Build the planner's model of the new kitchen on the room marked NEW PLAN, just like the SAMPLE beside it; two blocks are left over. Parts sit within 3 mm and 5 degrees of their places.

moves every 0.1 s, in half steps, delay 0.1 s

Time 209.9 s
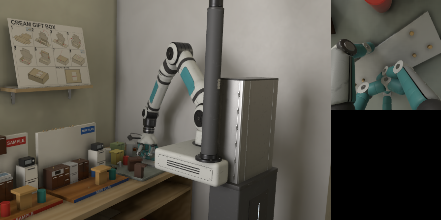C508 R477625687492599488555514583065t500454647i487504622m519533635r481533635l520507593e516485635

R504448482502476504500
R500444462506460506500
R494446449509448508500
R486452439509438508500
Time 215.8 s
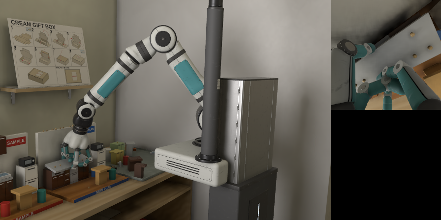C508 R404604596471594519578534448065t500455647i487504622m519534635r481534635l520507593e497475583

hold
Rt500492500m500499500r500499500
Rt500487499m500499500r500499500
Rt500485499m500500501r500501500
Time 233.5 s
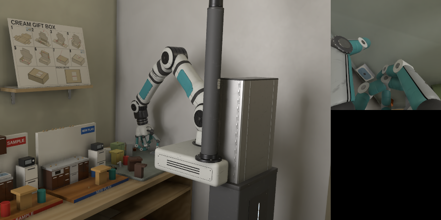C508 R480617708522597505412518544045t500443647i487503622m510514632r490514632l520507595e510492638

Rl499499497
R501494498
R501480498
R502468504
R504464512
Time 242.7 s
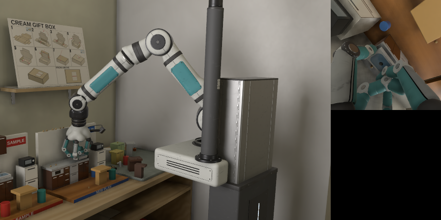C508 R409600610494598520443514419041t500459648i487503621m510520635r491520635l520507593e494478588

hold
hold
hold
Rt500488500m500499500r500499500
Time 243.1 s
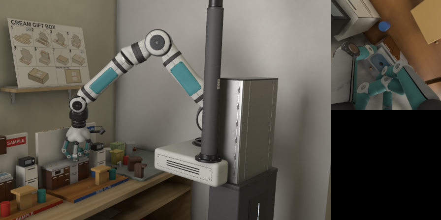C508 R409602610495598520443514419041t500459648i487503621m510520635r491520635l520507593e493478588

Rt500487499r500499500
Rt500487499r500501500
Rt500491499
Rt500499500m500501500r500501500
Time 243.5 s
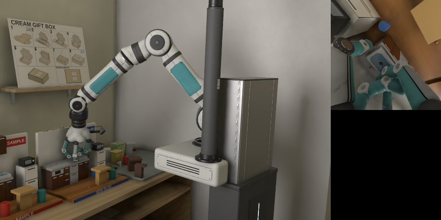C508 R409602610495598520443514419049t500446647i487503621m510520635r491520635l520507593e493478588

Rt500503501
hold
Rt500503500
Rt500503499
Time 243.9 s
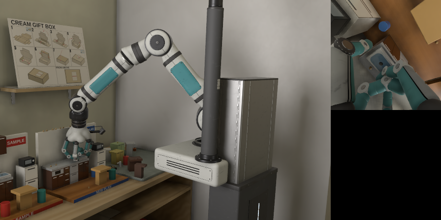C508 R409602610495598520443514419048t500450647i487503621m510520635r491521635l520507593e493478588

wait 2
R503498499
R501496498
R501484498
R503468499500502500500
R514458504499506502500
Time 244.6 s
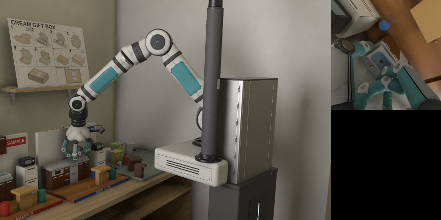C508 R409600610495598520443514419047t500451647i487503621m510520635r491521635l520507593e494478588

R525454509496512502500
R537450516493520503500
R549448523492528502500
R565452536489540503500
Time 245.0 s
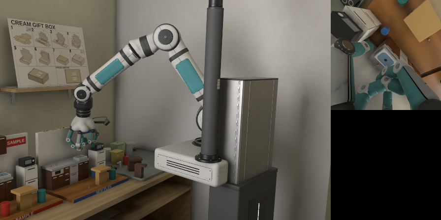C508 R414590612495598518434510426047t500451647i487503621m510520635r491521635l520507593e501473588

R579458551485550505500
R585472564483560504500
R584488573481566500500
R574506581482568498500
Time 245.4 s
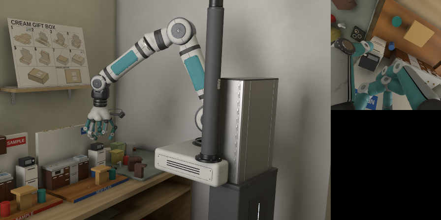C508 R431582624497600508410501457047t500451647i487503621m510520635r491521635l520507593e514467591

R561520587482568498500
R542534592482568496500
R524546595484566492500
R507560591485564491500
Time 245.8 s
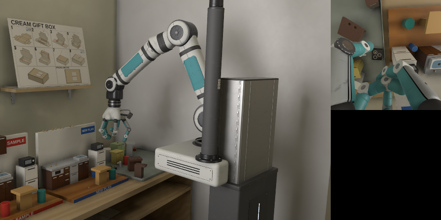C508 R443589645501600493401502514047t500451647i487503621m510520635r491521635l520507593e513470603

R494568581487562490500
R481570557489552491500
R471566531491542492500
R468558510493532493500
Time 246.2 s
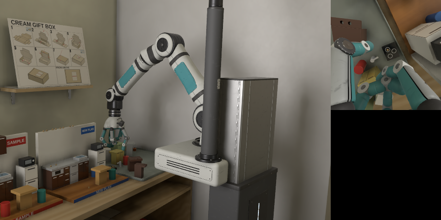C508 R439605658503598482415512551047t500451647i487503621m510520635r491521635l520507593e501482618

R471550498496524495500
R475542494498518496500
R484536495499514497500
R492530497498508499500
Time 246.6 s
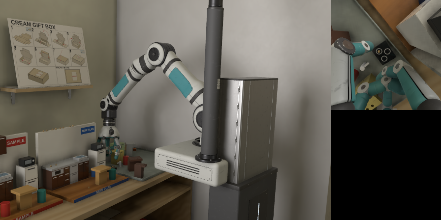C508 R433615657504598479424517563047t500451647i487504621m510520635r491521635l520507593e494490622

R498524499
R502514501
hold
hold
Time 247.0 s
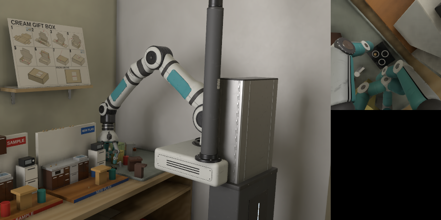C508 R432618657504598478425517564047t500451647i487503621m510520635r491521635l520507593e492492623

R503498499t500490500
hold
hold
hold
hold
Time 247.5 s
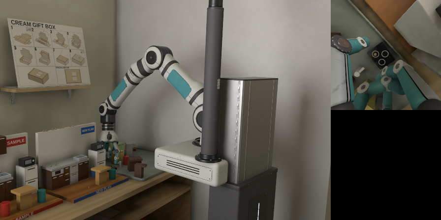C508 R432619657504598478425517563054t500441647i487504621m510520635r491521635l520507593e492492623

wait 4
R502512501
R501524503
R501526503
R502522501501500503500
